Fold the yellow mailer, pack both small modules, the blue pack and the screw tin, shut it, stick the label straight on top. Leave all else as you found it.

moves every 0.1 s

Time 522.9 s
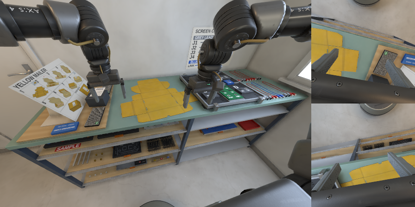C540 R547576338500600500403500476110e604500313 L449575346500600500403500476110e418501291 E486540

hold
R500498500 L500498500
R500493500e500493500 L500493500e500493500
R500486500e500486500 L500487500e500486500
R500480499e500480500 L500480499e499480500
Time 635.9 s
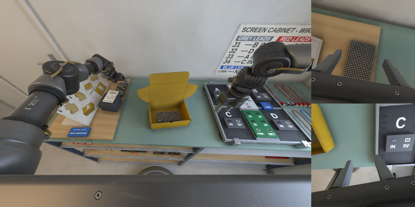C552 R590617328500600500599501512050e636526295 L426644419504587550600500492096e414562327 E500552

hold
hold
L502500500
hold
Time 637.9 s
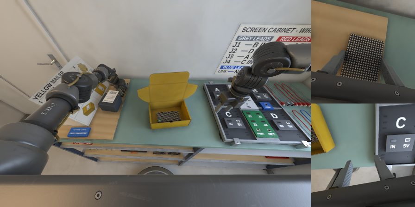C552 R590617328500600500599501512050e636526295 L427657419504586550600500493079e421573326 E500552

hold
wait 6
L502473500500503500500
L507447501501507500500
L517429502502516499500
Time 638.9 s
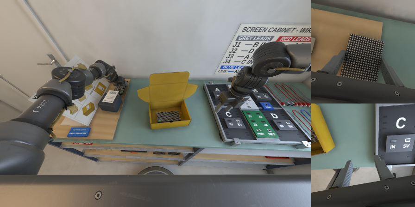C552 R590617328499600499599501512050e635526294 L428648419506586551599500489079e415565326 E500552

L527435495502524499500
L532439484501526499500e473451494
L534444472500525499500e469450489
L533448461499523499500
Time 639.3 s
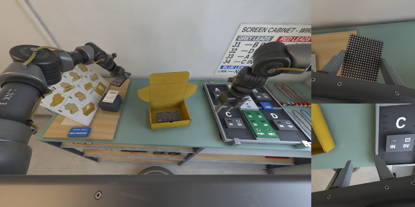C552 R590617328499600499599501512050e635526295 L439624414522585548591500458079e404546324 E500552

L532450455499521500500
L531452452499520500500
L530454452498519500500
L530456451498518499500
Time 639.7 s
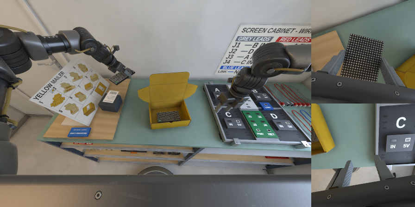C552 R590618328500600499599501512050e636526295 L451606397534585540576500435079e395531318 E500552

L531456450498518499500
L529457449498518500500
L530456448498518500500
L531459448498518500500e500470487
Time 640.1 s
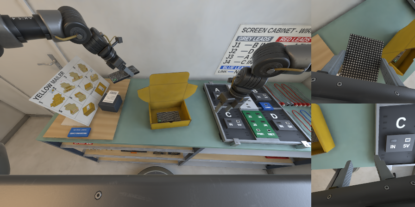C552 R590618328500600499599501512050e636526295 L463589377542586529559498419079e390520312 E500552

L535462448498519500500e504471488
L540468447498519500500
L544476448498519500500
L550490451499518500500
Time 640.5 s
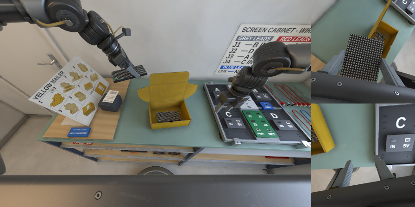C552 R590617328500600500599501512050e636526295 L478576357548586516537497407079e393510309 E500552

L553506458499517500500
L554525470499514500500
L552539480500510500500e540516525
L546549491501506500500e540524525
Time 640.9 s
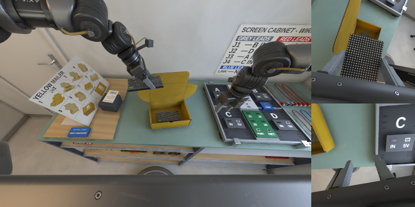C552 R590617328500600500599500512050e636526295 L496582345549587507520496402079e407512317 E500552

L542554497501504499500e540531524
L539557501501503499500
L538557503502502500500
L538559504502501500500
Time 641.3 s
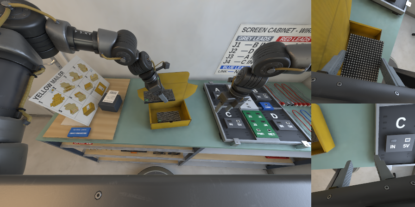C552 R590617328500600500599500512050e636526295 L513603343550587505514497401079e423526325 E500552

L538559505502501500500
L535560504
L531561504501501500500
L519562502501501500500
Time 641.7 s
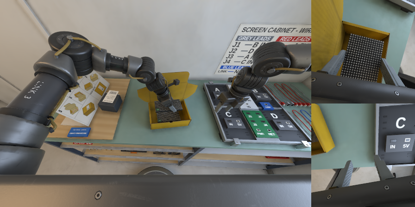C552 R590617328500600500599501512050e635526295 L529630345550587505512499401079e438544329 E500552

L509562502e519544500
L501552501
L499540501
L498529500
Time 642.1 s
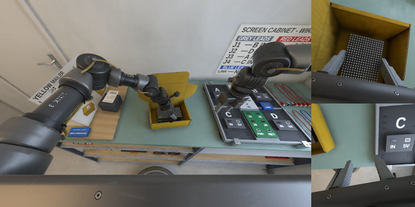C552 R590617328500600500599501512050e636526295 L532651345550587505511499401079e444559329 E500552

L499520500
L499511500
hold
hold
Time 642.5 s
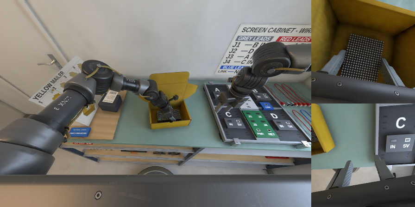C552 R590617328499600500599501512050e635526295 L531656345550587505511500401079e445563329 E500552

hold
L500500499500500500514
hold
hold
hold
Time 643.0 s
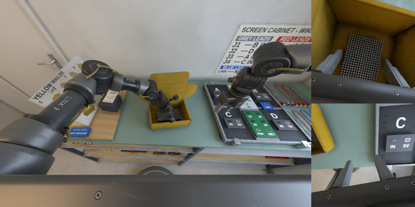C552 R590617328499600500599501512050e635526295 L531656345550587505511500401093e445563329 E500552

L500485500
L500460500
L492443497498497499500
L479444488492491498500
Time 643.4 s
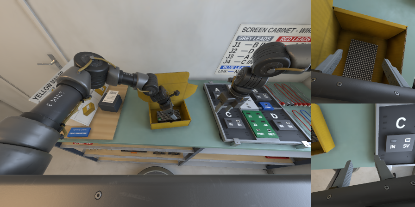C552 R590618328499600499599501512050e635526295 L531644345550586505513499401093e441554329 E500552

L463457479486484498497
L450471472481479497500e440487496
L443482468478476496500e433497491
L440486466476474495500e425500486
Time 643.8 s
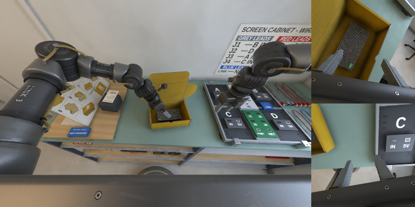C552 R590617328499600499599501512050e635526295 L513630335553585500537477410090e419547328 E500552

L442485466476474495497
L441486466475474495500
L441488467476474495500
L440488468476474496500
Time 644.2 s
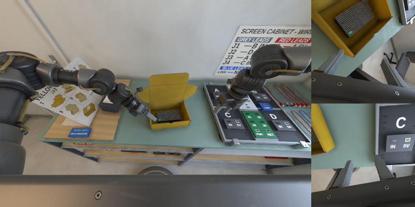C552 R590619328499600499599501512050e635527295 L491626322560580494562449440087e390551318 E500552

L438489470476473496497
L437491472476473497500e432500444
L436494475477473498500
L436497477478473499500
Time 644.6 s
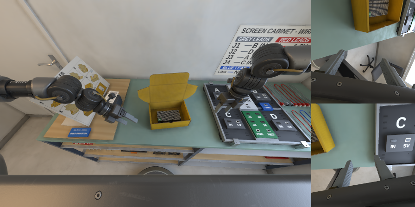C552 R590618328499600499599501512050e636527295 L466621311566575493573434484084e364551296 E500552

L435499480479472499497
L434502483479472500500
L431505486479472501500
L431508489479473502500
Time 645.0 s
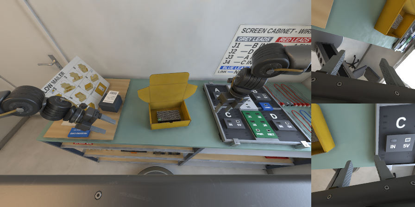C552 R590618328499600499599501512050e636527295 L444621305568573498571434525081e347552267 E500552

L431510491480473504496
L431513493480473505500
L431515495481473505500
L431516496481473505500
